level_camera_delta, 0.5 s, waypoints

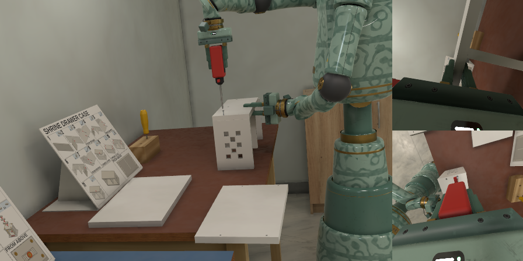R 62 120 1614, 1 100 0, -98 0 21, 42. L 160 305 1734, -90 0 44, 0 100 1, 17. Base. Camera 1297, -2 21 98, 99 11 0

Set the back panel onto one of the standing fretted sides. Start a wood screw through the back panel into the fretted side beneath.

R519473604500500500490 L500499500505501500483 B500500500
